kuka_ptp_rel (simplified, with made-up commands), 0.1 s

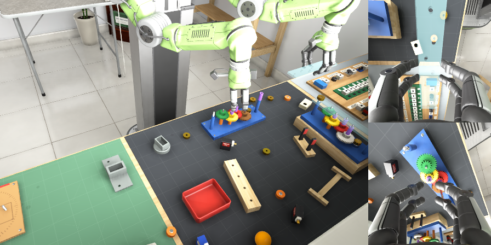R joints -29 -15 50 75 49 -126 -72, 441 22 109, 10 14 -98, -83 56 0, 22, tips 19 -19 146, 18 19 147, -18 19 147, -18 -19 146. L joints 30 -16 64 65 60 -147 29, 427 397 148, 0 -1 -100, -100 1 0, 38, tips 19 26 146, 18 -27 146, -18 -27 146, -18 26 145. Torso joints 731. Base. Camera 952 -526 688, -61 39 -69, 50 87 6

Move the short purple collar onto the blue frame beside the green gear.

R: PTP_REL {A1 0.00, A2 0.16, A3 -0.56, A4 -0.03, A5 -0.44, A6 0.69, A7 -0.46}
R: GRIP(21.6)
L: GRIP(22.7)
